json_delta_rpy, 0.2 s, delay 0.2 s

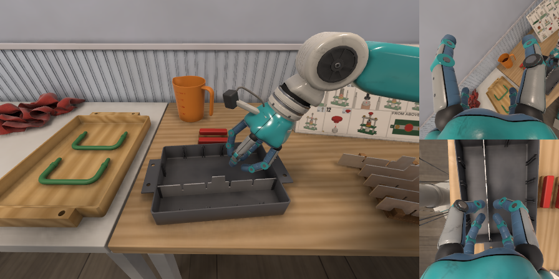R 375 -173 113, 17 43 -89, 48 -82 -31, 24, tips 0 -19 123, 19 0 123, 0 19 123, -19 0 123. L 419 135 588, 69 -67 -29, -65 -74 16, 126, tips 0 73 123, 73 0 123, 0 -73 123, -73 0 123. Base. Head -20 38. Camera 157 -29 363, 74 -27 -62, -34 -94 0

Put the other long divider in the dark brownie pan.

{"right": {"position": {"x": -10.6, "y": -43.5, "z": 1.3}, "rotation": {"roll": -0.2, "pitch": 0.0, "yaw": -1.8}}}
